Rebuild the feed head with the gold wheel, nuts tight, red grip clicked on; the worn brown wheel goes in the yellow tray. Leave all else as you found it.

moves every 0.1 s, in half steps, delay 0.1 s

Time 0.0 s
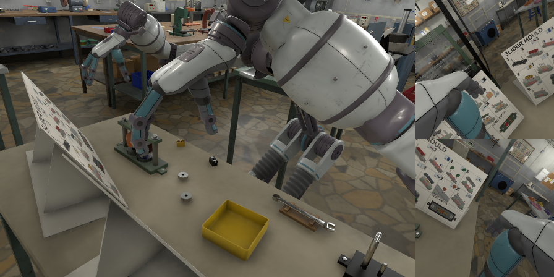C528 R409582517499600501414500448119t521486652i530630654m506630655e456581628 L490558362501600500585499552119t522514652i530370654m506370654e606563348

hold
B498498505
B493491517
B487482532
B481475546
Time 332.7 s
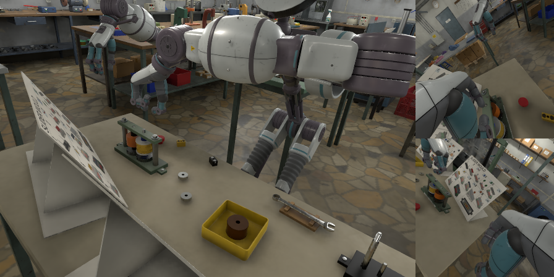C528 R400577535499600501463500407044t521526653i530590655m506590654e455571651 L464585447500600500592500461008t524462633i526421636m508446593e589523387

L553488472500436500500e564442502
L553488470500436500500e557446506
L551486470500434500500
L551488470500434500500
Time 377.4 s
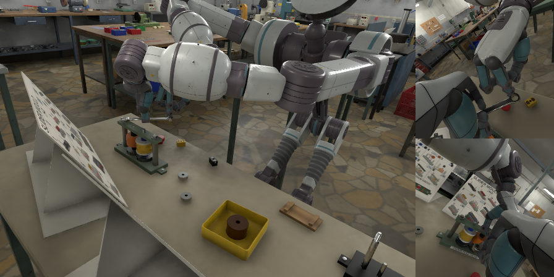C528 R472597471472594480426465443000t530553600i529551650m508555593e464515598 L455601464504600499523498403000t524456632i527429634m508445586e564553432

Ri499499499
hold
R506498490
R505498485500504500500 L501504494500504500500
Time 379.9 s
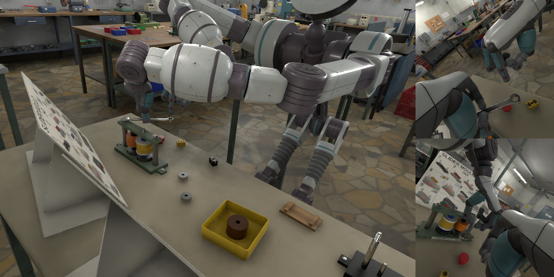C528 R475597484468594492409467476000t530555600i526560654m508555593e464512589 L455601465504600499527498404000t524455633i527429635m508445586e565554431

L500500502500496500500
hold
L502500502
L507498503
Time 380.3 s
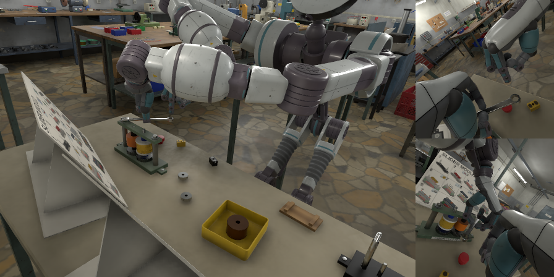C528 R475597484468594493409467476000t530555600i526560654m508555593e464512589 L455601465504600499529498404000t524456633i527429635m508445586e565554430

L512498506
L514496507e511494487
L514494507e513490487
L514490507
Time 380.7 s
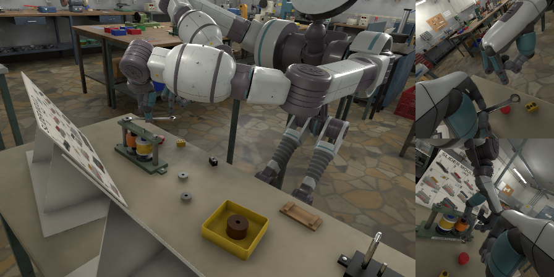C528 R475597484468594493409467476000t530555600i526560654m508555593e464512589 L457601467504600499529498404000t524456633i527429635m508445586e568553428

L514490507
L512488506502500500500
R500498502500498500500 L509488502510496498500
R499496504500494500500 L504488499515494495500
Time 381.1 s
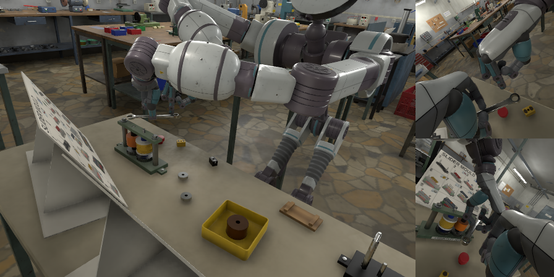C528 R475597484468594493409467476000t530555600i526560654m508555593e464512589 L459599468504600499529498404000t524456633i527429635m508445586e569553426

R499496504500492500500 L502488498519494494500
R497496507498492500500 L502488498520492496500
R496492509498486500500 L506488499512484497500
R495486513500478500500 L509486502504478499500
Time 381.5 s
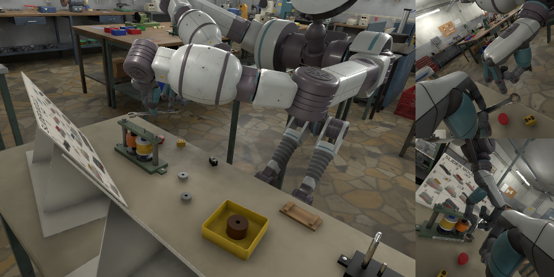C528 R474596485468594490411467470000t530555600i526560654m508555593e465513596 L460596468507599513536510407000t524456633i527429635m508445586e572556424

R494484518500474500500 L512482506502474500500
R492486520500474500500 L512484506500472500500e539484464
R489488517498472500500 L509488504500472500500e541480466
R487490513498472502500 L509490502500472502500
